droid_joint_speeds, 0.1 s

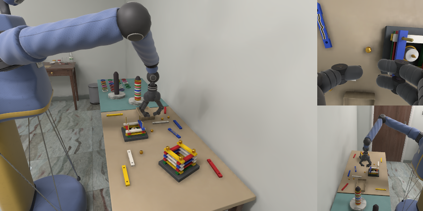R joints 109 34 -125 106 -62 9 -17, 747 -201 119, 0 0 -100, -100 7 0, 23, tips 0 -24 158, 15 22 160, -15 22 160. Torso joints 681. Base. Camera 355 -1170 644, 38 84 -40, 92 -39 5

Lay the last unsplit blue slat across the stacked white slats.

[-0.19, -0.29, -0.06, -0.73, 0.10, 0.22, -0.31, 0.85, 0.000, 0.000, 0.000, 0.000, 0.000, 0.000, 0.000, 0.000, 0.000, 0.002, 0.000, 0.000, 0.00]
